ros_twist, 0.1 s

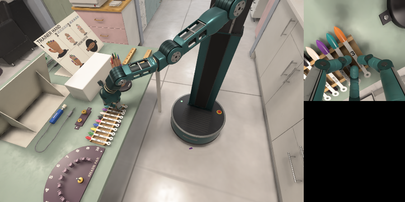R 564 -420 894, -13 -7 -99, -59 80 2, 15, tips 0 -16 152, 14 8 152, -13 8 153. Base. Camera 922 9 1556, -54 -30 -79, -41 91 -7

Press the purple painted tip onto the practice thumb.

twist: {linear: {x: 0.002, y: 0.000, z: 0.010}, angular: {x: 0.00, y: 0.00, z: 0.00}}
gripper: {position: 0.014}
thumb: {thumb_x: 0.000, thumb_y: 0.000, thumb_z: 0.000}
index: {index_x: 0.000, index_y: 0.000, index_z: 0.000}
middle: {middle_x: 0.000, middle_y: 0.000, middle_z: 0.000}
cmd_vel: {linear: {x: 0.000, y: 0.000}, angular: {z: 0.00}}
